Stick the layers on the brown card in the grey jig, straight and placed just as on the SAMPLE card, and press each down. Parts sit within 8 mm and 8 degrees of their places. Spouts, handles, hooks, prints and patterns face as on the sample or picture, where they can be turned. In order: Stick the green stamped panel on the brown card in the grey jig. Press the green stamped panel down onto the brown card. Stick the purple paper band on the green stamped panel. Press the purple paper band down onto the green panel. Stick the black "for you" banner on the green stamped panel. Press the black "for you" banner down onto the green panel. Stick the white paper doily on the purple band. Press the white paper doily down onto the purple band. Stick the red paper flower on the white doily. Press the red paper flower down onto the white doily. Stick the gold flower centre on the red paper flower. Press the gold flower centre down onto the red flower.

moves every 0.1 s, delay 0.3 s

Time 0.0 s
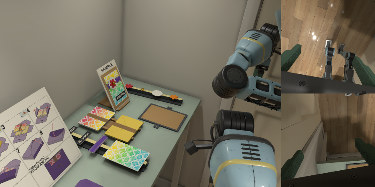C531 R633644519499600500468500405110e584617467 L558651377501600499533500595110e556609301

hold
B503501501
B512505504
B523509509
B534514514
B544518517
B552521519
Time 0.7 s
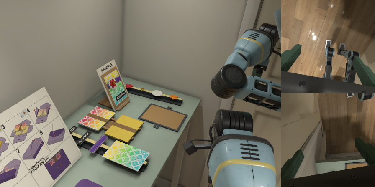C531 R627644519499600500470500405110e578617466 L554650375500600499531500595110e552609299

B556523521
B558525523
B560525524
B557524522
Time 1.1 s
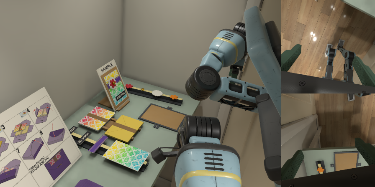C531 R596644515499600500475500403110e551617459 L531651368501600499526500597110e534609291

B552522520
B547519518
B538515515
B528512511
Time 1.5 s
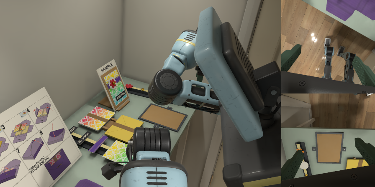C531 R557644507500600500482500402110e520617449 L503651355501600500518500598110e514609280

B517507507
hold
hold
hold
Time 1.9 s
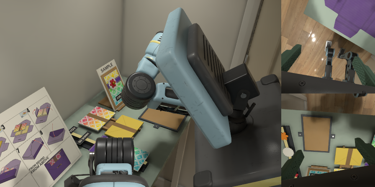C531 R542644503500600500485500401110e504617443 L492651349501600500516500599110e504609274

hold
hold
hold
hold
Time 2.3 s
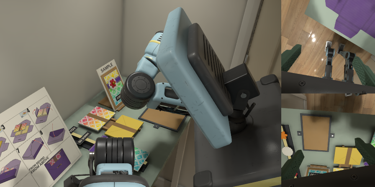C531 R543644503499600500485500401110e504617443 L493651350501600500516500599110e504609274

hold
hold
R502500501500501499500
R506500502500503497500
R510499503501504495500
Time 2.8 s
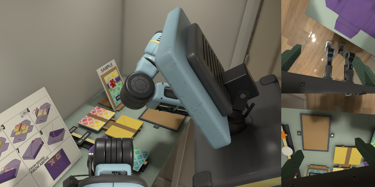C531 R543644503499600500485500401110e504617443 L493651350501600500516500599110e504609274

R514498504501506493500e498510511
R517498505501508491500e497515514
R520497506501509490500e498514517
R524494505502511488500e498517518
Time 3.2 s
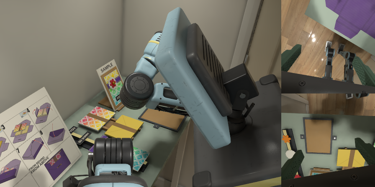C531 R547643504506600501479502402110e503619446 L493651350501600500516500599110e504609274

R528492504502513485500e499520521
R530489504503515483500e500524524
R531486502504516482500e502525526
R532482499504517480500e504527528
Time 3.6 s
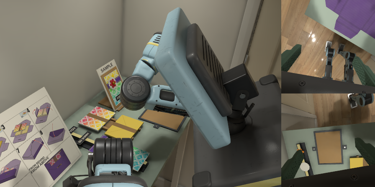C531 R559640507528596501462511408110e502626454 L493651350501600500516500599110e504609274

R532477496505519477500e506530529
R530472493506521475500e509531531
R526468489508522474500e513534534
R521464484509523472500e517536535
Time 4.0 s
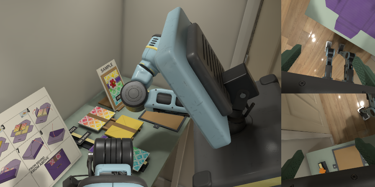C531 R571633506552585497447530420110e504638466 L493651350501600500516500599110e504609274

R514461480510523470500e521536534
R505458475511524468500e526535535
R494459471513525467500e530534536
R483461468515525465500e535532536
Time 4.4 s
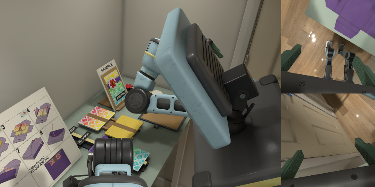C531 R580618500580559485444563446110e511652481 L493651350501600500516500599110e504609274

R472466464516525464500e539529535
R460474462518526463500e543526534
R452485456517526466500e544519533
R452501444514527477500e540509530
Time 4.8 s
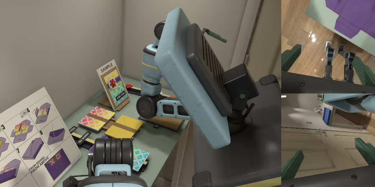C531 R574601486590520461472594482110e525666496 L493651350501600500516500599110e504609274

R456517436512528490500e534501527
R461530437515525500500e524494521
R467537445520520506500e508488513
R471540452523518509500e499485508
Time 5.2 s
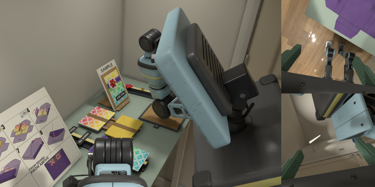C531 R554600463572502430506599509110e542671509 L493651350501600500516500599110e504609274

R472543460523516510500
R472544467523515512500
R471545474523515513500
R472539481522513510500e495482505
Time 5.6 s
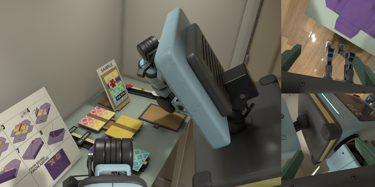C531 R539620440546537419501591542110e543666513 L493651350501600500516500599110e504609274

R475530487519510504500e493479504
R477526490518508500500e491479502
R477526493518509499500e490479500
R478526496518509500500e491480500
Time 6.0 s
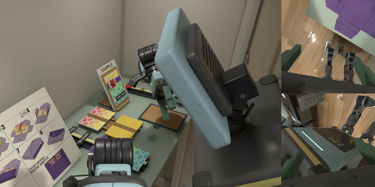C531 R528636432529564429502574568110e540658515 L493651350501600499516500599110e504609274

R479525499517509500500e493480501
R479524502516509500500e495481502
R480524505516509501500e495482500
R482523508516509502500e496483500
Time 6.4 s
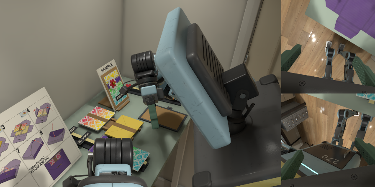C531 R519646430522579443512556582110e537650515 L493651350501600499516500599110e504609274

R482522510515509502500e497483500
R483520511514509502500e498484501
R484518513513508502500e499485501
R486517514513507502500e499488501
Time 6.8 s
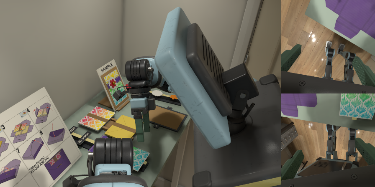C531 R511656433514591461523535591110e535642515 L493651350501600500516500599110e504609274

R487515514512507502500e498488499
R488513514511507503500e499487499
R489511514510506503500e500489500
R491510514509505502500e500490500
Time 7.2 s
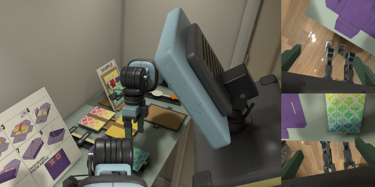C531 R504664439508597478533518593110e534637515 L493651350501600500516500599110e504609274

R492509513508505502500e500493500
R493506511507505502500e500492500
R494505509506504502500e500493500
R495504508504503501500e501496501
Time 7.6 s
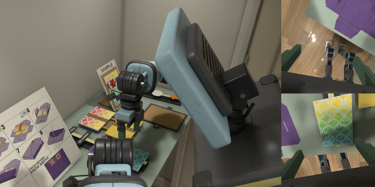C531 R500668445503600492540506591110e534633515 L493651350501600500516500599110e504609274

R497503506503502501500e501498501
R498502504503501501500e500497500
R499501502
hold
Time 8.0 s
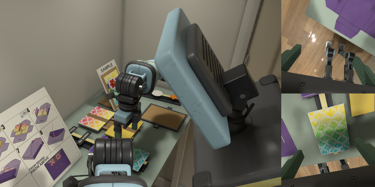C531 R498670448500600499544501590110e535631516 L493651350501600500516500599110e504609274

hold
hold
R500511500
R500523500
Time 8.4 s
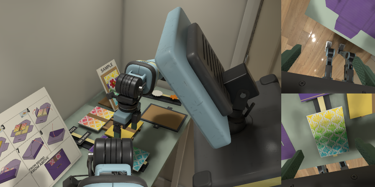C531 R498671449500600500545500590110e534630515 L493651350501600500516500599110e504609274

R500527501
R500523501
R500514500
R500505500
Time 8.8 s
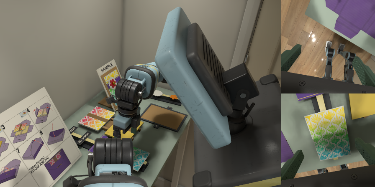C531 R498678449500600500544500590110e535634516 L493651350501600500516500599110e504609274

hold
hold
R503508501500499500500
R506515502500498500500
R505518502
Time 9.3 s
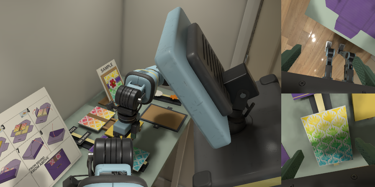C531 R498682449500600500545500590110e535636516 L493651350501600500516500599110e504609274

R501518501
R500515500
R500510500
R500507500
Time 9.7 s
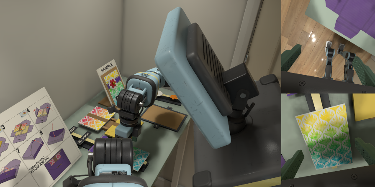C531 R499688450500600500543500590110e537639517 L493651350501600500516500599110e504609274

R500506500
hold
hold
hold
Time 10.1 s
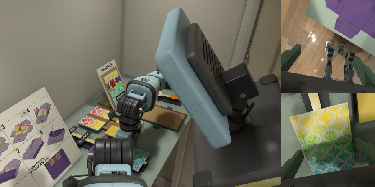C531 R499692450500600500543500590110e537641517 L493651350501600500516500599110e504609274

R500500500500500500492
hold
hold
hold
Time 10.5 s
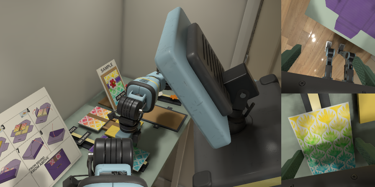C531 R499693450500600500543500590106e537641517 L493651350501600500516500599110e504609274

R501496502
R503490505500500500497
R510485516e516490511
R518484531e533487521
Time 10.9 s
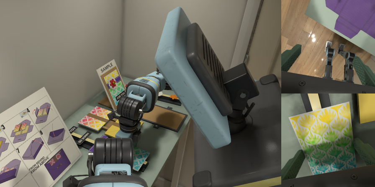C531 R499692450500600500543500590104e538641517 L493651350501600500516500599110e504609274

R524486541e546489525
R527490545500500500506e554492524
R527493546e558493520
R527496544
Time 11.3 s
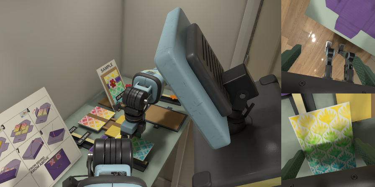C531 R508686464500600500543500590105e551636525 L493651350501600500516500599110e504609274

R527499545
R527501546
R527501546
R527502545
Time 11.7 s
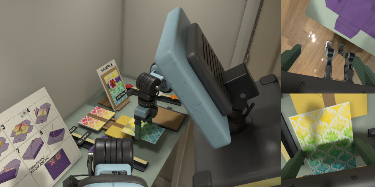C531 R518684482500600500543501590104e576634532 L493651350501600500516500599110e504609274

R527505545
R526507546e547497491
R526509545
R525513544
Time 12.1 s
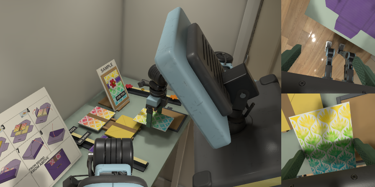C531 R529685502500600499543501590104e601630531 L493651350501600500516500599110e504609274

R522515536
R514513523
R507509512
R502504504501500500500
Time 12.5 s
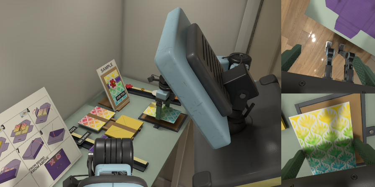C531 R540691521500600499543501590104e616629527 L493651350501600500516500599110e504609274

hold
R500500500
R500500500
R499503498
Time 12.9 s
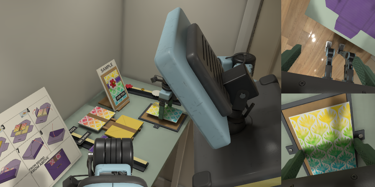C531 R541693523500600500543500590104e618628526 L493651350501600500516500599110e504609274

R496508494
R496511494
R498510497
R500507499
R500506500
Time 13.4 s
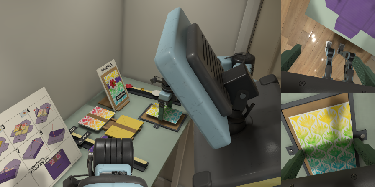C531 R540695521500600500543500590104e616628527 L493651350501600500516500599110e504609274

R500504500
hold
hold
R500501500500500500510
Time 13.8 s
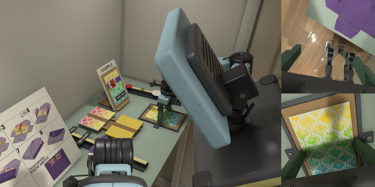C531 R540698521500600500543500590105e616628527 L493651349501600500516500599110e504609274

R500500500
R500496500
R500494500
R500495500
hold
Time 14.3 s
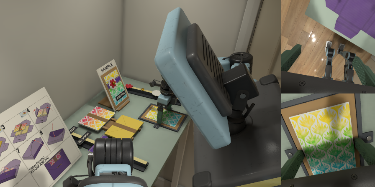C531 R540698521500600500543500590110e616628527 L493651350501600500516500599110e504609274

R500499500
hold
R500500500500500500460
R500500500500500500460
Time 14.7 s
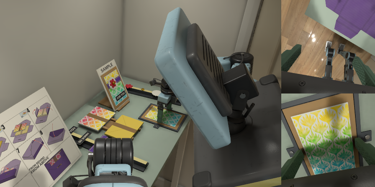C531 R540696521500600500543500590110e616628527 L493651350501600500516500599110e504609274

R500500500500500500460
R500500500500500500460
R500500500500500500463
hold
hold
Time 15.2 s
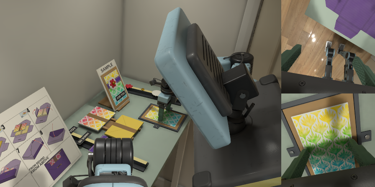C531 R540696521500600500543500590071e616628527 L493651350501600500516500599110e504609274

hold
R500501500
R500503500
R500504500
R500505500
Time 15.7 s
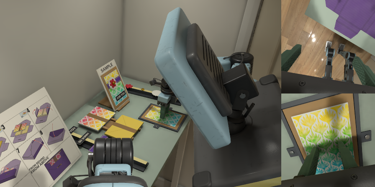C531 R540696521500600500543500590042e616628527 L493651350501600500516500599110e504609274

R500505500
R500505500
hold
hold
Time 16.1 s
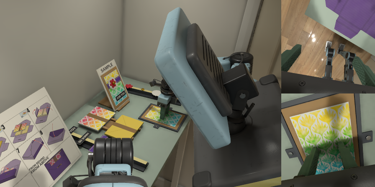C531 R540697521500600500543500590042e616628527 L493651349501600500516500599110e504609274

hold
R500501500
R499497500
R496490497500502500500e497504501
R490485492500506500500
R478483481500512500500
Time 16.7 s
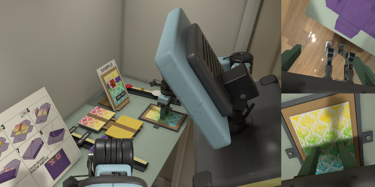C531 R540697521500600500543500590042e616628527 L493651350501600500516500599110e504609274

R466482472499518500500
R460484467499524500500
R459489466500527500500
R458492465500529500500
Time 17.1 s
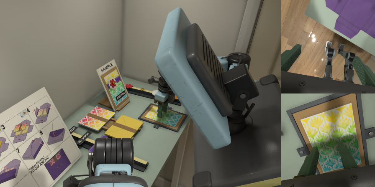C531 R533691515500600500555500584042e607630530 L493651350501600500516500599110e504609274

R458494465499530500500
R458495465499530500500
R458496466500529500500e442503493
R459498466500529500500e444500489
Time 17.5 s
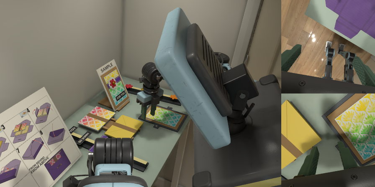C531 R515686500500600500583500555042e582634533 L493651350501600500516500599110e504609274

R459499465500529500500
R458500465500530500500
R457500465499530501500
R459502466499528501500
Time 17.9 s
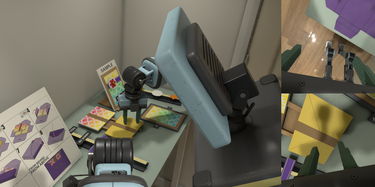C531 R498685485501600500599499515042e557635528 L493651350501600499516500599110e504609274

R460504467500526500500
R470505475500520500500
R482504485500512500500
R492502494500506501500
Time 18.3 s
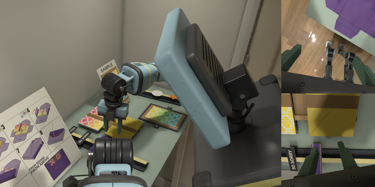C531 R479685469500600500596500472042e536637517 L493651350501600499516500599110e504609274

hold
hold
hold
hold
